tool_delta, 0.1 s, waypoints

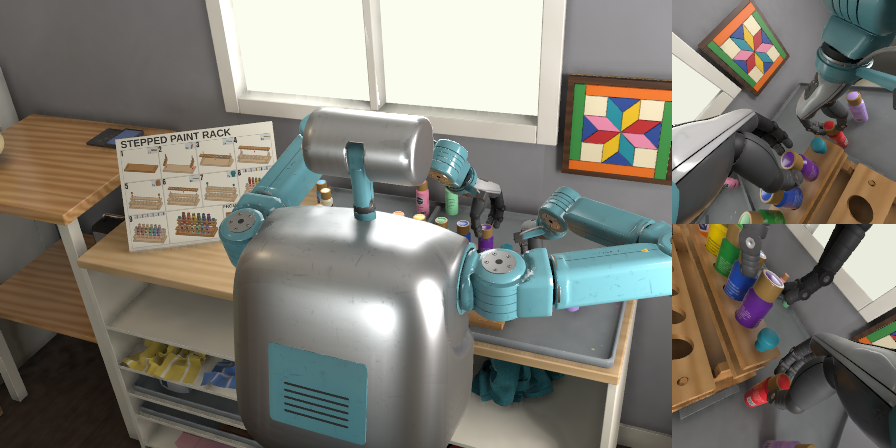R 336 980 1352, 0 100 0, -9 0 100, 22, tips 16 28 124, 23 64 125, 6 66 125. L 237 889 1371, 2 100 -3, -70 0 -71, 35, tips 15 -22 125, 24 -72 126, 6 -71 125. Base. Camera 1082, -5 53 85, 100 10 0

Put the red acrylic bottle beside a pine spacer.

R501500500500500500485t501508498i500498500m500495498 L493494482500501500504t500502500i499498499m500497500 B500499500
